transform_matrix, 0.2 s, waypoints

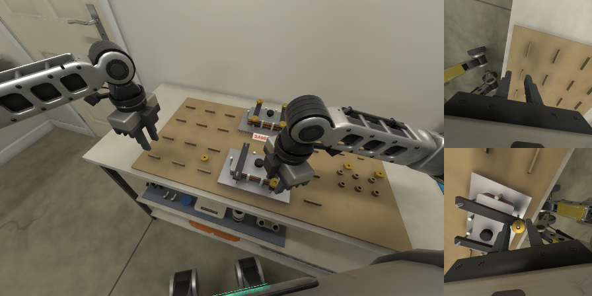R 300 -183 88, 0 0 -100, -99 -12 0, 33. L 456 130 133, 0 0 -100, 88 -47 0, 28. Base. Head -10 50. Camera 116 -13 474, 63 -11 -77, -17 -99 0
right matrix: 0.121 -0.993 0.001 0.300 -0.993 -0.121 0.002 -0.183 -0.002 -0.001 -1.000 0.088; gripper: 0.033
left matrix: 0.466 0.885 -0.003 0.456 0.885 -0.466 0.004 0.130 0.002 -0.004 -1.000 0.133; gripper: 0.028
base: 0.000 0.000 0.000
head: -0.169 0.871

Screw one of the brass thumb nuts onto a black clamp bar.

right matrix: 0.241 -0.971 0.001 0.300 -0.971 -0.241 0.002 -0.183 -0.002 -0.001 -1.000 0.088; gripper: 0.038
